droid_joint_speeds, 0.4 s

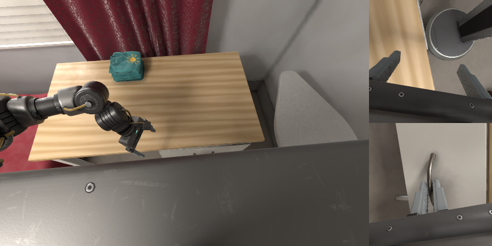R joints -9 13 -73 50 55 17 -49, 280 -133 736, 88 31 -35, 33 11 94, 10. L joints 54 36 -86 118 -69 -20 48, 324 132 961, -15 -34 -93, -91 40 0, 105. Torso joints 944. Base. Camera 109 -6 1616, 40 -4 -91, -9 -100 0

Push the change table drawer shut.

[0.08, 0.00, 0.02, 0.00, -0.08, -0.04, 0.00, 1.00, 0.00, 0.00, 0.00, 0.00, 0.00, 0.00, 0.00, 0.04, 0.000, 0.000, 0.000, 0.000]
